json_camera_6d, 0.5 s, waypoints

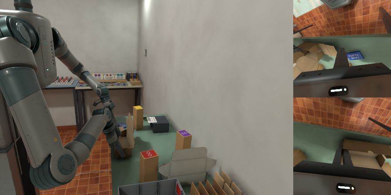R -129 301 961, 31 83 46, -25 -39 89, 7. L -215 193 1265, 39 91 -12, -7 17 98, 0. Base. Camera 619, 3 -95 -31
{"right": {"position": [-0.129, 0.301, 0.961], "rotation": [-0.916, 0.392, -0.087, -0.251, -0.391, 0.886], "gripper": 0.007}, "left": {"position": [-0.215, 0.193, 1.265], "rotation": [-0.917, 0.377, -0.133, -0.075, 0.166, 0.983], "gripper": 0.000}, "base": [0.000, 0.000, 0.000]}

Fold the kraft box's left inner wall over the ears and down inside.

{"right": {"position": [-0.129, 0.301, 0.960], "rotation": [-0.917, 0.391, -0.082, -0.250, -0.401, 0.881], "gripper": 0.000}, "left": {"position": [-0.203, 0.202, 1.241], "rotation": [-0.916, 0.378, -0.132, -0.074, 0.164, 0.984], "gripper": 0.000}, "base": [0.000, 0.000, 0.000]}
